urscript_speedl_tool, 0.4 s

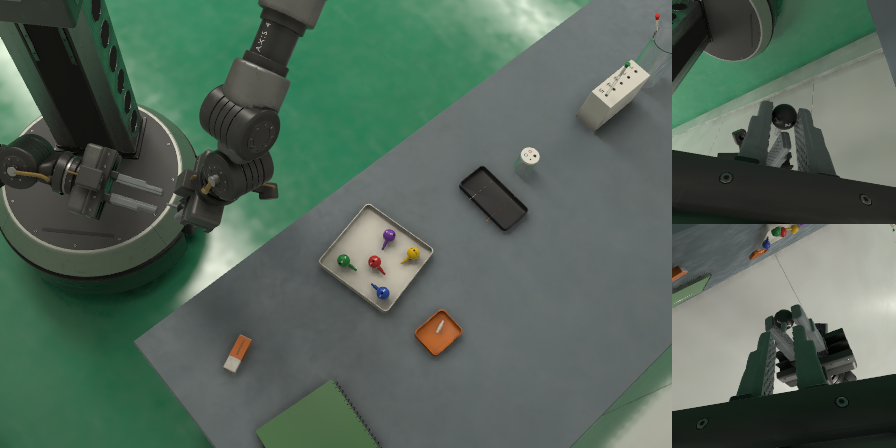R -219 1098 531, 96 11 -24, 26 -28 92, 18. L -167 1099 519, -46 88 11, -15 5 -99, 22. Camera 1246, 6 91 41, 100 -7 0

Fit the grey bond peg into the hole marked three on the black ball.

speedl(in_tool([-0.007, -0.002, 0.024, -0.06, 0.04, 0.00]), a=5) # right
rq_move(214) # right
speedl(in_tool([0.000, 0.000, 0.000, 0.00, 0.00, 0.00]), a=5) # left
rq_move(255) # left
